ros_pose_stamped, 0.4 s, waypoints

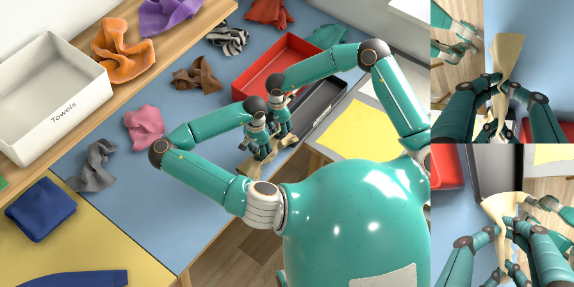R 448 66 92, -6 -4 -100, -82 -57 8, 0, tips 0 -8 143, 12 7 145, -12 6 145. L 387 155 89, -5 -5 -100, 81 58 -7, 0, tips 0 5 144, 12 -8 146, -12 -7 145. Base. Camera -578 480 1614, 56 -11 -82, -24 -97 -4
right_pose: {position: {x: 0.4479, y: 0.0662, z: 0.0924}, orientation: {x: 0.885, y: -0.464, z: -0.018, w: 0.035}}
right_gripper: {position: 0.0000}
right_thumb: {thumb_x: 0.0000, thumb_y: -0.0083, thumb_z: 0.1435}
right_index: {index_x: 0.0115, index_y: 0.0065, index_z: 0.1450}
right_middle: {middle_x: -0.0115, middle_y: 0.0058, middle_z: 0.1449}
left_pose: {position: {x: 0.3873, y: 0.1551, z: 0.0890}, orientation: {x: -0.459, y: -0.888, z: 0.032, w: 0.012}}
left_gripper: {position: 0.0000}
left_thumb: {thumb_x: 0.0000, thumb_y: 0.0054, thumb_z: 0.1435}
left_index: {index_x: 0.0115, index_y: -0.0082, index_z: 0.1458}
left_middle: {middle_x: -0.0115, middle_y: -0.0074, middle_z: 0.1451}
base: {forward: 0.0000, left: 0.0000, turn_left: 0.000}

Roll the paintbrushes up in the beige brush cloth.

right_pose: {position: {x: 0.4496, y: 0.0634, z: 0.0868}, orientation: {x: 0.885, y: -0.466, z: -0.003, w: 0.002}}
right_thumb: {thumb_x: 0.0000, thumb_y: 0.0002, thumb_z: 0.1395}
right_index: {index_x: 0.0115, index_y: 0.0001, index_z: 0.1422}
right_middle: {middle_x: -0.0115, middle_y: -0.0003, middle_z: 0.1421}
left_pose: {position: {x: 0.3886, y: 0.1534, z: 0.0837}, orientation: {x: -0.459, y: -0.888, z: 0.001, w: -0.007}}
left_thumb: {thumb_x: 0.0000, thumb_y: -0.0031, thumb_z: 0.1395}
left_index: {index_x: 0.0115, index_y: -0.0012, index_z: 0.1424}
left_middle: {middle_x: -0.0115, middle_y: -0.0007, middle_z: 0.1422}
base: {forward: 0.0000, left: 0.0000, turn_left: 0.001}
